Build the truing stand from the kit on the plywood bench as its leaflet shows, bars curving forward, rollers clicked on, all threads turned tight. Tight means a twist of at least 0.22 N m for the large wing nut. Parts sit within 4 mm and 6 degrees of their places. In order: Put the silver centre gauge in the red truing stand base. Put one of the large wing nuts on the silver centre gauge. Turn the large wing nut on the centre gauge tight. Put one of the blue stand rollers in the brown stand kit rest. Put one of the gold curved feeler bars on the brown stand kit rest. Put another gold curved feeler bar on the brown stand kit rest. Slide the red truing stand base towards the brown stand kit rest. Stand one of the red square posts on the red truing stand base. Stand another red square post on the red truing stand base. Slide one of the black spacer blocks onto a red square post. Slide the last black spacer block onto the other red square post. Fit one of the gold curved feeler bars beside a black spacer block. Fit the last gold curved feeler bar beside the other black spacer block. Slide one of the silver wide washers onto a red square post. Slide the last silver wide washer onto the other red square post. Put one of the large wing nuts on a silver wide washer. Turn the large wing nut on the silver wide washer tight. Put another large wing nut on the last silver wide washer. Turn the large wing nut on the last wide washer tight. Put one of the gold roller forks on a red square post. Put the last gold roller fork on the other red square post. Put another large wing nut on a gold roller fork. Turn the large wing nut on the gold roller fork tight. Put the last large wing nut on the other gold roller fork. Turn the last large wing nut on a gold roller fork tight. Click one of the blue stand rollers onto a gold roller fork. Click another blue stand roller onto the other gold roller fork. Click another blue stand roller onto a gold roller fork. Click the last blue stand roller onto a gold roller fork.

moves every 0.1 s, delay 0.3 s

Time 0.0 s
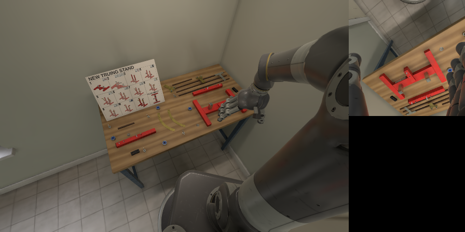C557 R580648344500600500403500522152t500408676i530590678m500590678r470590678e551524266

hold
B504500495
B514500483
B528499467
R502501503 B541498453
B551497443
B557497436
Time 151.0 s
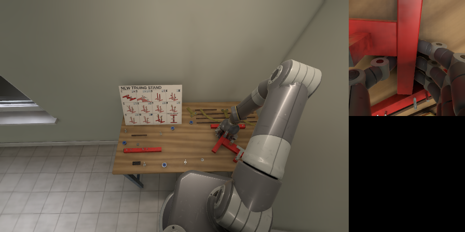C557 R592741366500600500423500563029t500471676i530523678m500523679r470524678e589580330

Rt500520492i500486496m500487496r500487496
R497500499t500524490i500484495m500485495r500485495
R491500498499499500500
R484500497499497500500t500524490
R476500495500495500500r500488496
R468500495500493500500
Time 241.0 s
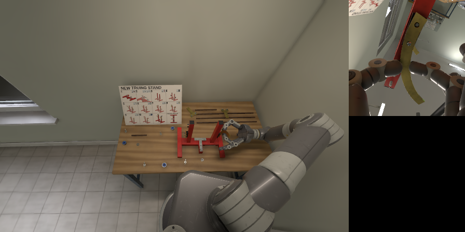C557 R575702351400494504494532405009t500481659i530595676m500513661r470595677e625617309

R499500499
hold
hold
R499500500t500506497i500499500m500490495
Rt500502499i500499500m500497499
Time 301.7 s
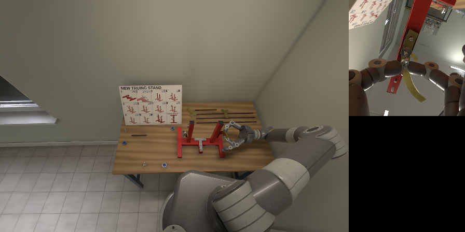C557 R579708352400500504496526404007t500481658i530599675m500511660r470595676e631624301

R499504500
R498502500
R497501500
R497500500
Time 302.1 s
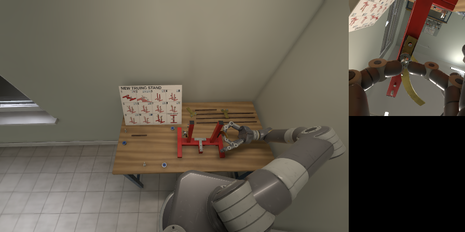C557 R579711353400501505495526404007t500481658i530599675m500511660r470595676e630626301

R496500500
R495499500
hold
hold
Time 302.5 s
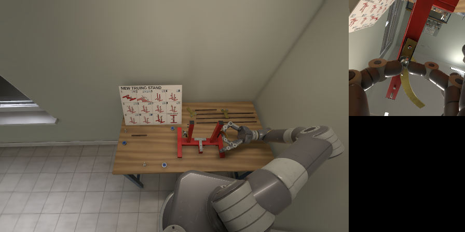C557 R578712353400501505496526404007t500481658i530599675m500511660r470595676e630626302

Rt500504498m500494498
R500500500t500501499m500498499
Rt500499500m500501500
R501500500t500498500m500502500
R503500500t500496500m500504500
R505500500t500495500m500505500
R511500499t500489500i500512492m500514500r500514492
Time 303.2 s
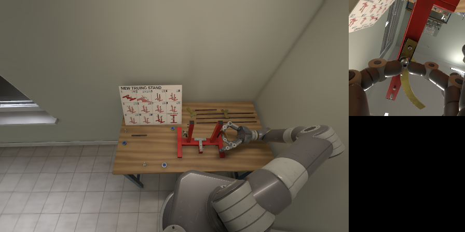C557 R577711353400501505496526404007t500480658i530599675m500511660r470595676e630626302

R517500499t500484502i500515491m500521501r500519489
R519500499t500483510i500516489m500526514r500523485
R517500500t500479517i500514489m500518515r500517488
R512500500t500486514i500510491r500511492
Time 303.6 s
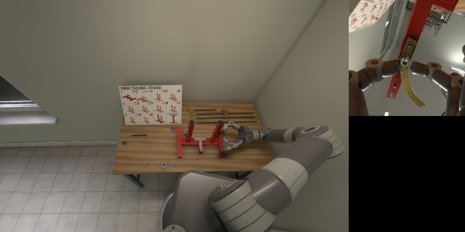C557 R579711353400501505496526404019t500475658i530601674m500517660r470598675e630626301

R506500500t500492508i500508494m500507506r500506495
R503500500
Ri500502499
Rt500501499r500504496
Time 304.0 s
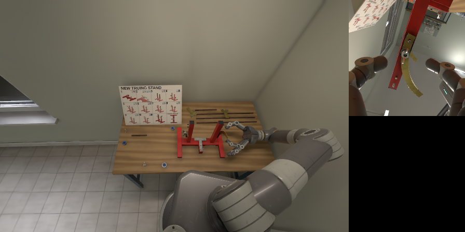C557 R587711352400501505496526404067t500453673i530620660m500543674r470622659e631629300

Rr500505496
R499500499498500500500
R499501494492499500500r500503497
R498501488485498501500e499496502
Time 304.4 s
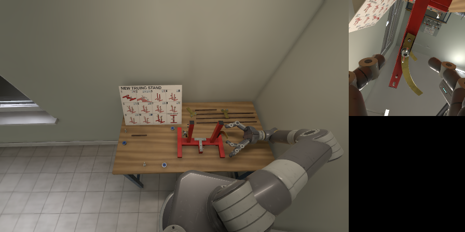C557 R587711353400501505496526404075t500450676i530625657m500548678r470621661e631629300

R495501486483498501500e499494502
R493501488485498501500
R488500494492498501500
R485502497497499500500
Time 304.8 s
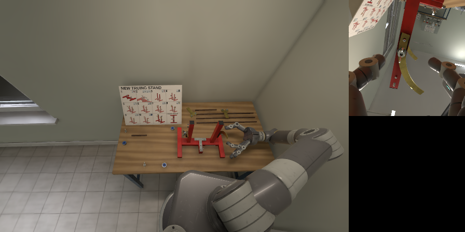C557 R587712350400501504497514401074t500450676i530624658m500548678r470625657e631628301

R489509493
R496514487
R499512482i500501499
R500504480
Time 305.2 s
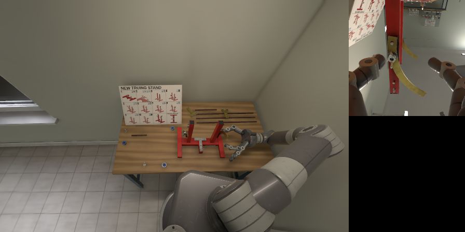C557 R582712346400500501499500400074t500450676i530624658m500548678r470625657e630625303

R500494481t500502500
R500486485t500503500
R500480494
R500478503t500503500
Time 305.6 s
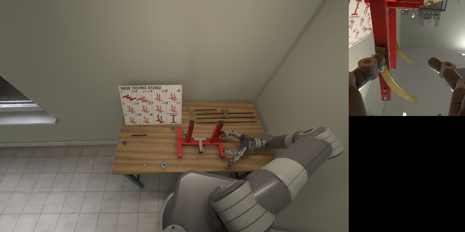C557 R581716339400500502498500400076t500448676i530624658m500548678r470625657e631627300

R499480512t500502500
R499486518i500502498e498494503
R499495521
R500504520t500497501
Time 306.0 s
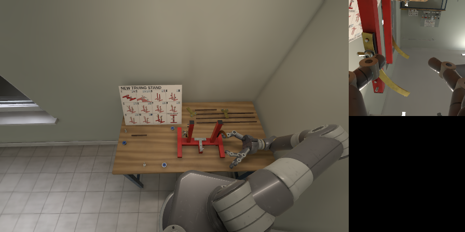C557 R581709336400501502498499400073t500451676i530623658m500548678r470625657e632618299

R500513515t500495501
R499519508t500494501
R499522498
R499522489t500496500
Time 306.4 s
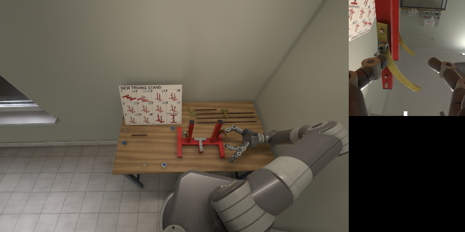C557 R581706344400501501499500400070t500455675i530623659m500548678r470625657e630618302

R500516482
R500508479
R500497480
R499488484t500503499
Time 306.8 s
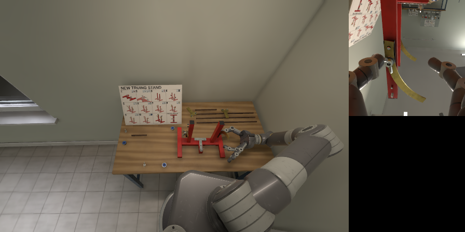C557 R581714344400500501499500400077t500448676i530623659m500548678r470625657e630627302

R499481492t500504499
R500478500t500505499
R500479509t500504500
R500483517e499491501
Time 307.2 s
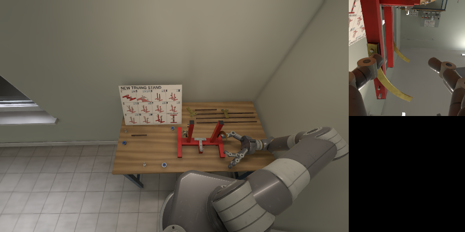C557 R580714336400500502498500400078t500446676i530623659m500548678r470625657e632623299

R500492521e497502506
R500501521t500498501e495510510
R499511516t500496501e496516508
R499519510t500495501
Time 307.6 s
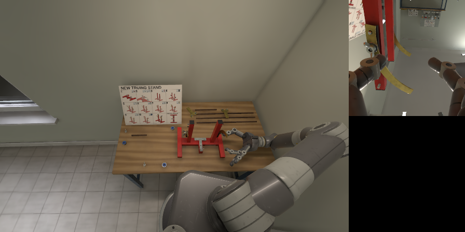C557 R581706339400501501499499400071t500453675i530623659m500548678r470625657e632616300

R499522500t500495500
R499522492t500495500
R499518484
R500511481
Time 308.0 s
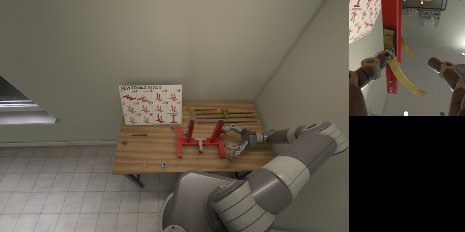C557 R581709346400500501499500400072t500453676i530623659m500548678r470625657e630622303

R500505487
R500501495t500503500
hold
Rt500504500
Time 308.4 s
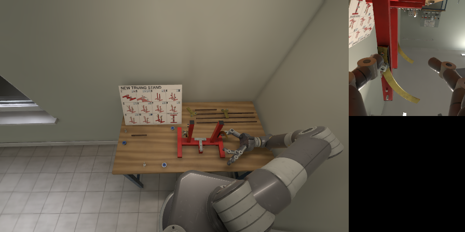C557 R580716341400500501499500400078t500446676i530623659m500548678r470625657e630627301

R499499499t500505500
R499496493
R500491487t500505499
R500484489
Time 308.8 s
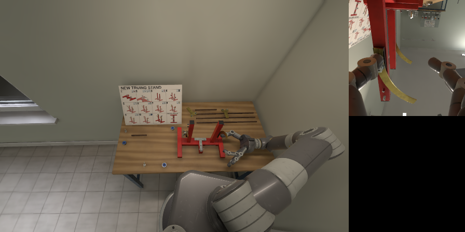C557 R581717340400500502498499400078t500447676i530623659m500548678r470625657e630627301

R499479495
R499478505t500503500
R500481514e499487501
R500488519t500499501
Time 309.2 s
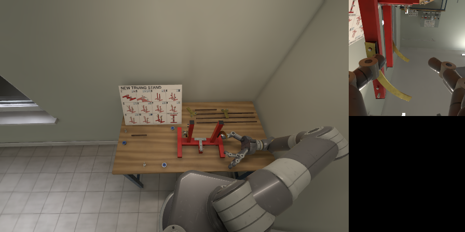C557 R580713336400501502498499400074t500451676i530623659m500548678r470625657e632622299

R500497521t500497501
R499507519t500495501
R499514515t500493501
R499520505t500492500
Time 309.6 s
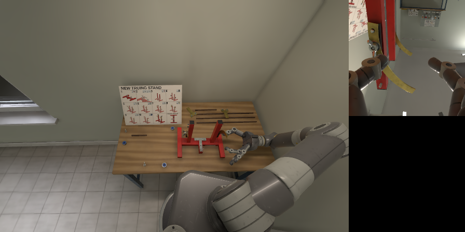C557 R581706341400501501499500400069t500456675i530623659m500548678r470625657e631616300

R499523496t500493500
R500521487t500495500
R500514481t500498500
R500504479t500501500
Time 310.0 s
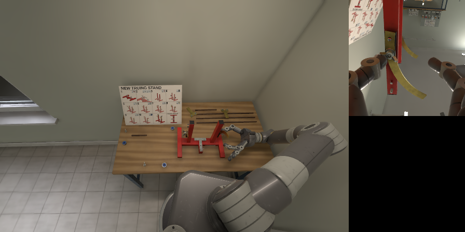C557 R580711346400500501499500400073t500451676i530623659m500548678r470625657e629623303

R499495480t500503500
R500487486t500504500
R500480493t500505500e505480493
R500478503t500506500
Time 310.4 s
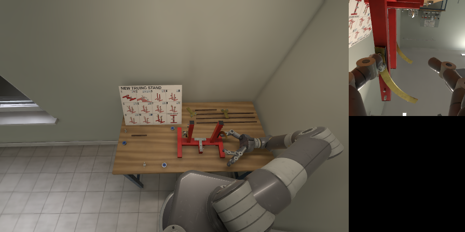C557 R580717339400500502498500400080t500445676i530623659m500548678r470625657e630627301

R500479511t500505500
R499485518t500503500
R499494521
R499504520t500498500
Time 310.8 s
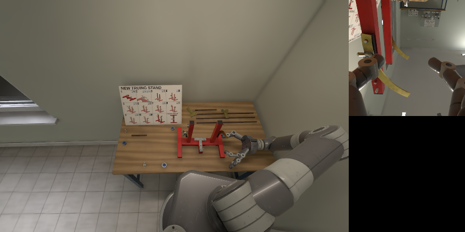C557 R580709336400501502498499400075t500450676i530623659m500548678r470625657e632619299

R499513516t500496500
R500519508t500495500
R500523499t500494500
R499522490t500494500
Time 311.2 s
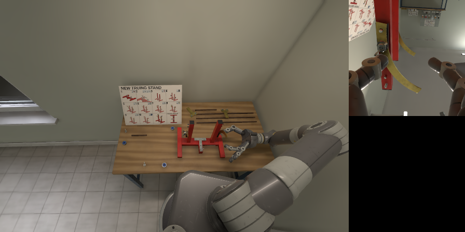C557 R580706344400501501499500400069t500455676i530623659m500548678r470625657e630618302

R499517483
R502509488
R504502498
R509498504t500503500
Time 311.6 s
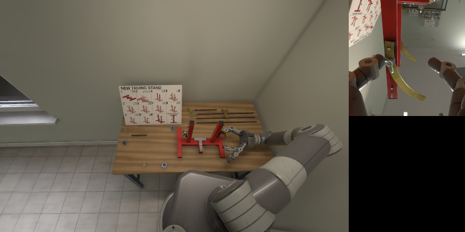C557 R580715344400500501499500400076t500448676i530623659m500548678r470625657e629627303

R514497507t500503500
R512493514t500503500
R506488523
R502488525
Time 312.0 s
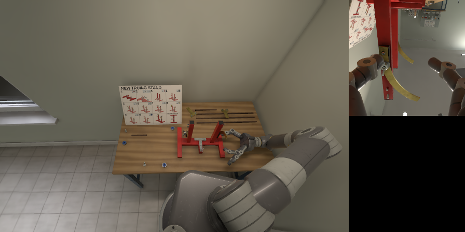C557 R582716342400500501499500400077t500447676i530623659m500548678r470625657e630628302

R500491520
R500495511e499502502
R500497504
hold
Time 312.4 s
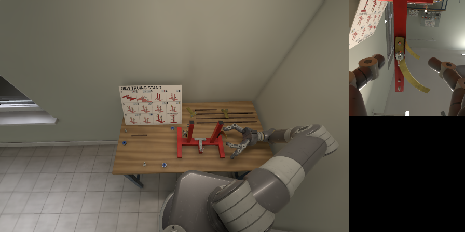C557 R586712351400501501499500400075t500450676i530623659m500548678r470625657e628628305

hold
Rt500506500i500502498m500494500r500497503
Rt500516502i500494505m500492502r500487511
Rt500514502i500487510r500487511
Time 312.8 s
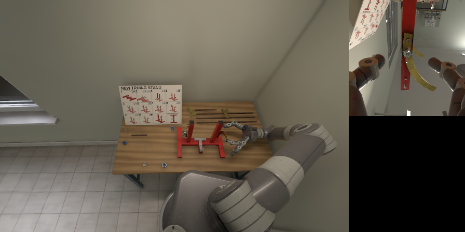C557 R586711354400500501499500400075t500450676i530623659m500548678r470625657e628628305

Rt500515501i500488509m500493502r500486510
Rt500516500i500494504m500491501r500490507
Rt500517499i500501499m500490500r500493505
Rt500515499m500489500r500492504
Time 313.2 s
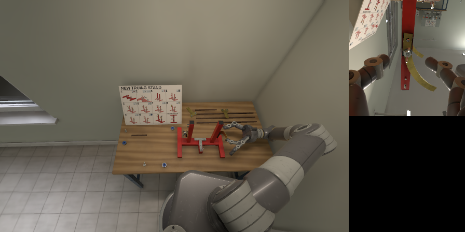C557 R586711354400500501499500400058t500461677i530615665m500542679r470616665e628628305

Rm500489499r500497502
Rm500489499r500504498
Rm500489499r500506496
Rm500490499
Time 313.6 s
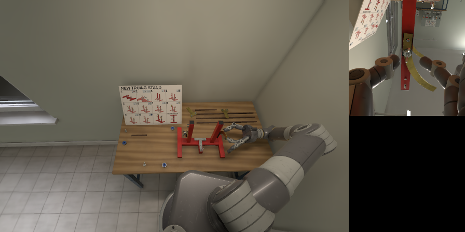C557 R586711354400500501499500400029t500478677i530605672m500531680r470605672e628628305

Rr500497502
R500500500504500501500r500494503
R499501499524501504500r500495502
R499502498545503506500r500498501
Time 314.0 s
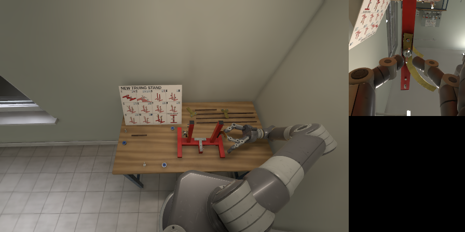C557 R586711354400500501499500400011t500483676i530605672m500518679r470606671e628628305

R499501498553503504500r500496502
R499500499554503501500r500495502e510519473
R498500501554504499500r500496501
R498500501554504499500r500497501
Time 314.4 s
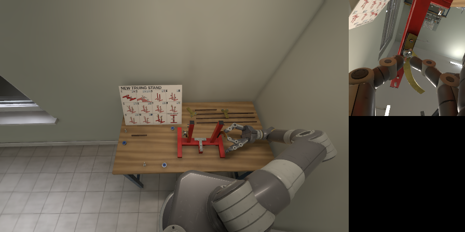C557 R585711353400495502496535406008t500483676i530605672m500515678r470601674e630634299

R498499500554504499500e506520475
R498501500554504499500i500506496
R499500500554504499500
R498500500554503499500
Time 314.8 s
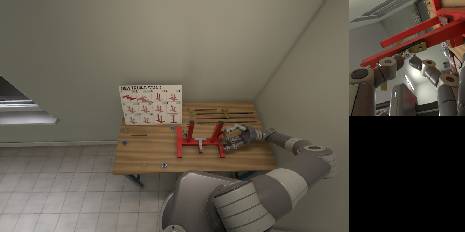C557 R585711354400493502493593463008t500483676i530603673m500515678r470596676e634642289

R498500500554503499500e498521483
R497500500550503500500
R492499500531502500500
R487499500507500500500
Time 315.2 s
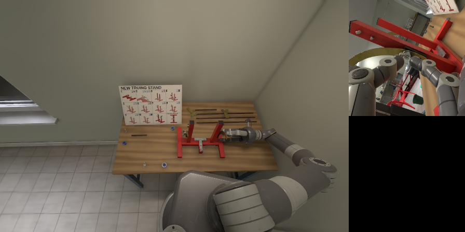C557 R584711354400494502495590544008t500483676i530605672m500514678r470595676e635651280

R490500500478498500500
R497501500455497501500e502484510
R500500500446497501500m500500499
R499500500445497501500t500501499m500498499e502480516
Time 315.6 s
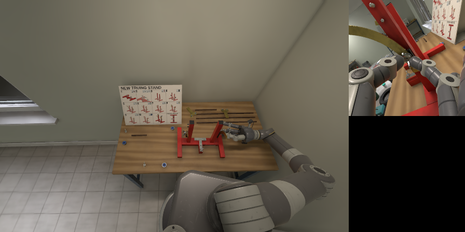C557 R581711354400493502497560580008t500483676i530605672m500514678r470595676e634656275

R499500500445496500500t500502498m500497498
R500500499445496500500t500503498m500496498e498478522
R500500500445497501500t500504498m500495498
R500501499445497501500m500494498e495482522
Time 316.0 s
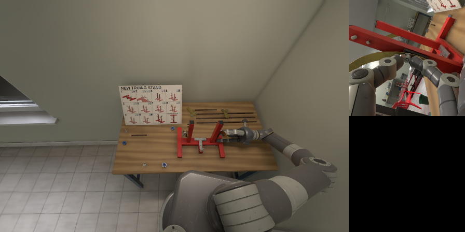C557 R580711354400493502494598518010t500482676i530605672m500516678r470595676e635648281

R500500499445496501500
R500500500445496501500t500501501i500502498m500499501
R499500500445496500500t500503501m500498501e489484526
R499500500445496501500t500504501m500496500
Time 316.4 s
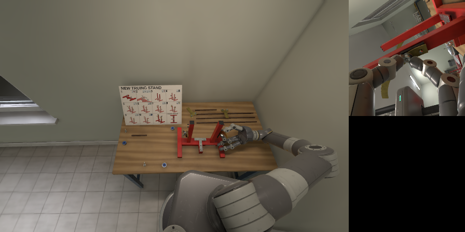C557 R580711354400493503493578438009t500482675i530605672m500515678r470595676e634639291

R499501499445496501500t500507499m500494498
R499501500448496501500t500508498m500492497
R498500499463497501500t500510496m500492496
R498500498480498501500
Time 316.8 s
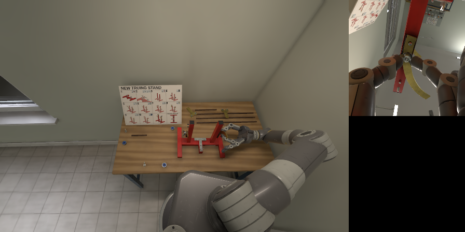C557 R580711354400494503496506400012t500481677i530601674m500517680r470595676e629632303

hold
Rt500500498i500501500m500494497
R499500499499499500500m500491496
Rt500500497m500489495
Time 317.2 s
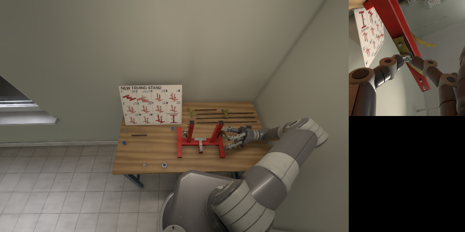C557 R580711354400494503500452412012t500483677i530601675m500518680r470595676e623628311

Rt500502498m500487495
R500501499510500501500t500505499m500486495
R501501499525501500500t500507499
R507501499527502500500
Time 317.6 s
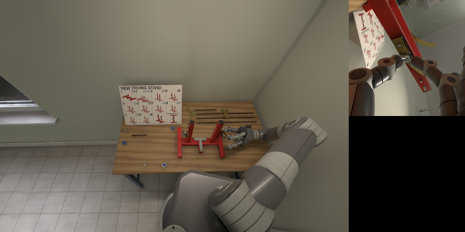C557 R580711354400495503500451413012t500481675i530601674m500517678r470595676e623628312

R514500499520501500500t500503501m500502501
R518500500511501500500t500503502m500509503
R517500500t500499502
R512500500t500499500m500503501
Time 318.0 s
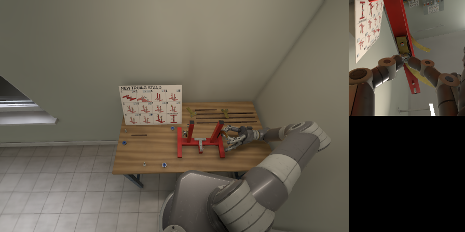C557 R581711353400494502499476403003t500483675i530602674m500509676r470595676e626630308

R506500500t500498499
R502500500m500498499
hold
hold
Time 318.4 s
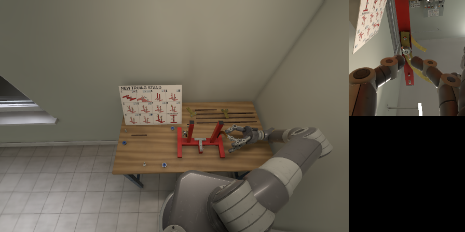C557 R588711353400494503498486401009t500485677i530602674m500517679r470595676e628634304

R493496498510498497500t500493500i500509494m500507500r500515492
R486493498521496493500t500480493i500523483m500521485r500530480e505479498
R483492502529493490500t500482486m500518482
R485495506534490487500t500486483
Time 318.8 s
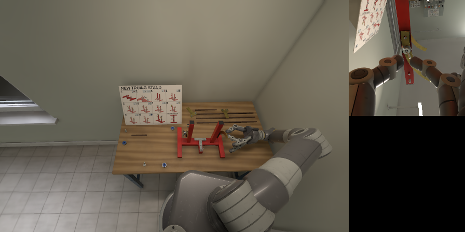C557 R588711353400494502499488401009t500483676i530602674m500515678r470595676e628634304

R491497512536487485500t500495488
R496499516536485484500t500497496m500499498
R501501517534483483500t500501501i500499501m500490497r500497503e494471506
R504503518533481482500t500494503i500501499m500499500r500501500
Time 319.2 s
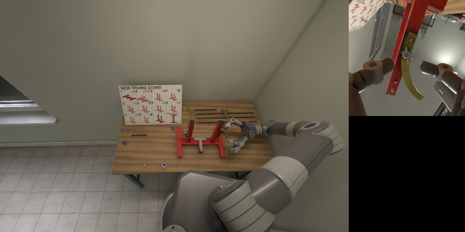C557 R582709354401513491512533406043t500466662i530624658m500533661r470624658e629623304

R507504521531479482500t500499500m500501500
R508504522529477482500i500501499m500504501r500501499
R509505523528475483500t500502498m500502501
R510506523527474483500r500502498
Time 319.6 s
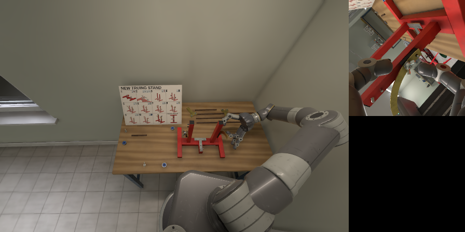C557 R583711362413545480547567443041t500464660i530624658m500529659r470625657e626611308

R511507524526472484500i500502498
R511507525524469485500e486485510
R511508526522467487500e486491511
R512509526521466489500
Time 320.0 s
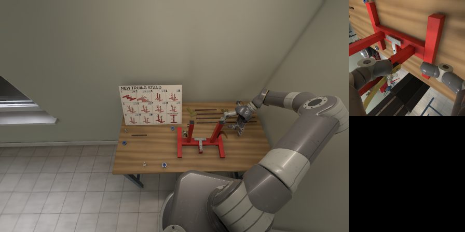C557 R588714372437574476577564497043t500465658i530623659m500532660r470623659e619600314

R513509526519465490500
R513510527517463491500
R512510528514462493500
R511511527512461495500
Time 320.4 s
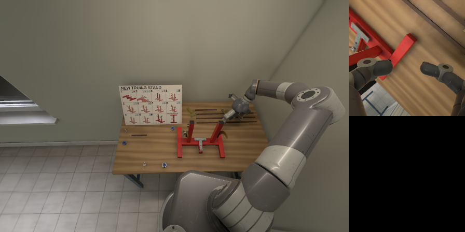C557 R594718384464591479572542555043t500466658i530623659m500532660r470623659e613596319

R511511526511461496500
R510510525510460497500e493515510
R508510524508460498500e494518509
R507510524507460499500
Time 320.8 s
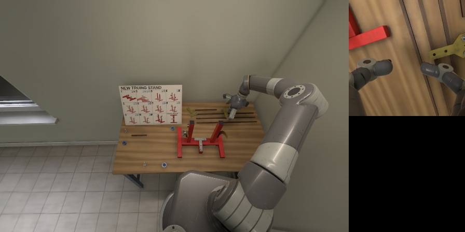C557 R600722396484597484529520594043t500466658i530623659m500532660r470623659e607599325

R506509522506459499500
R504508520505459500500
R503508517504459500500
R502508515503459501500
